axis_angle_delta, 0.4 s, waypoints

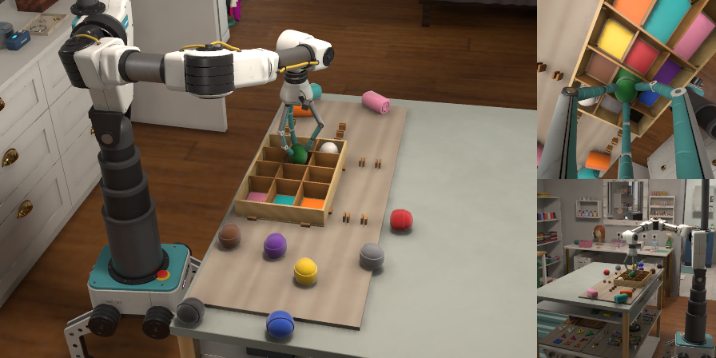R 531 -76 99, 0 0 -100, -99 15 0, 37, tips 0 -24 198, 22 12 199, -22 12 199. Base. Camera 668 -1788 1158, -11 82 -56, 99 10 -4

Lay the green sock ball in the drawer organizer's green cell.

position: 0.0 0.0 -3.3; rotation: -0.45 -0.48 0.75 0.3; gripper: 2.2; thumb: -0.1 0.9 -0.2; index: -1.0 -0.6 -0.3; middle: 1.2 -0.7 -0.4
base: 0.0 0.0 0.0
